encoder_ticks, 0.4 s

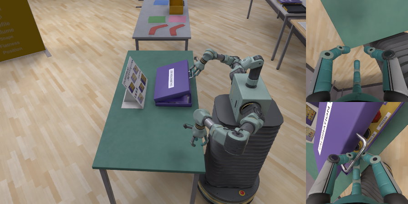R joints 140 114 -119 129 -136 105 -15, 343 -505 167, 51 -1 -86, -86 1 -51, 0, tips 0 -9 144, 5 1 146, -6 1 145. L joints 129 56 -125 133 -103 90 -38, 357 265 180, 0 0 -100, 17 -99 0, 40, tips 0 28 147, 24 -14 146, -24 -14 147. Torso joints 332. Base. Camera 536 1224 1354, 7 -75 -66, -100 -6 -4
3646,3340,694,3521,497,3244,1883,0,0,-9,144,5,1,146,-6,1,145,3511,2688,624,3561,879,3067,1614,40,0,28,147,24,-14,146,-24,-14,147,332,0,0,2048

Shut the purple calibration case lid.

3635,3454,651,3553,459,3145,1865,9,0,3,137,-14,-8,130,14,-9,131,3510,2687,623,3560,878,3066,1614,40,0,28,147,24,-14,146,-24,-14,147,333,0,0,2048
